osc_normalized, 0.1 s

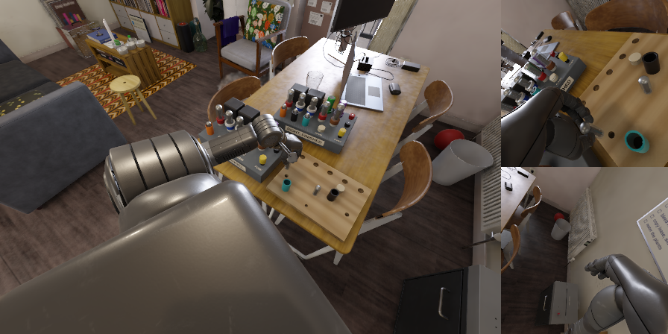R 553 -229 1335, 0 0 -100, 100 0 0, 96, tips 15 -12 123, 21 106 124, 4 106 125, -13 107 122, -28 104 102. L 390 368 860, 0 0 -100, -100 0 0, 11, tips 15 -34 123, 24 -60 125, 6 -60 125, -10 -40 59, -21 -40 53. Base. Head 58 54. Camera 31 62 1452, 31 49 -81, 85 -53 0

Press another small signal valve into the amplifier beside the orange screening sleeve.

[0.000, 0.000, 0.000, 0.000, 0.000, 0.000, -1.00, 0.000, 0.000, 0.000, 0.000, 0.000, 0.000, 0.000, 0.000, 0.000, 0.000, 0.000, 0.000, 0.000, 0.000, 0.000, -0.027, 0.055, 0.130, 0.000, 0.000, 0.000, 1.00, 0.000, 0.013, 0.006, 0.000, -0.006, 0.006, -0.001, -0.006, 0.000, 0.000, 0.000, 0.000, 0.000, 0.000, 0.000, 0.000, 0.000, 0.000, 0.000, 0.000]
